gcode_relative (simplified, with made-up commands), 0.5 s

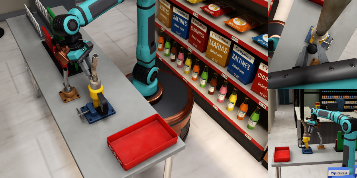R 422 412 1036, -29 18 -94, 55 83 0, 26. Camera 415 1374 1789, -14 -72 -68, -98 20 -1

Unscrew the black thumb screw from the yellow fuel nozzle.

G91 G1 X0.3 Y-0.5 Z1.1 A-0.2 B0.1 C9.5 S38.3
